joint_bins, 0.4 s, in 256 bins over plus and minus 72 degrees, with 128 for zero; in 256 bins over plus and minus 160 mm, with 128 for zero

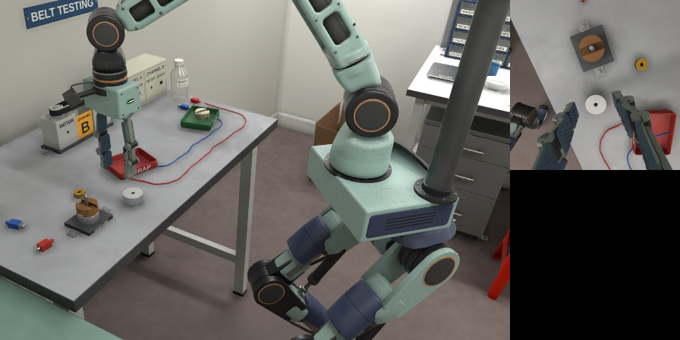R joints 25 30 17 93 -10 58 -45, 541 -108 114, 0 0 -100, 65 -76 0, 55. Torso joints 221. Base. Camera 576 816 659, -30 -80 -52, -95 31 6

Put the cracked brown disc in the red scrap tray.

116 144 127 104 125 137 138 102 128 128 128 128
